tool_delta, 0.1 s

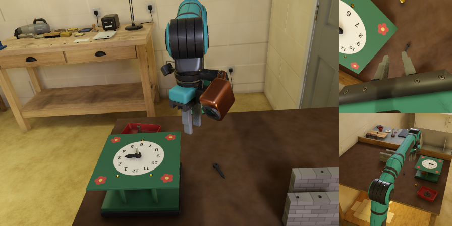R 21 383 575, 0 100 0, 60 0 80, 31. Base. Camera 1453, -5 51 86, 99 10 0

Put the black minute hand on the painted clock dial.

R474538546500499532500 B500500500
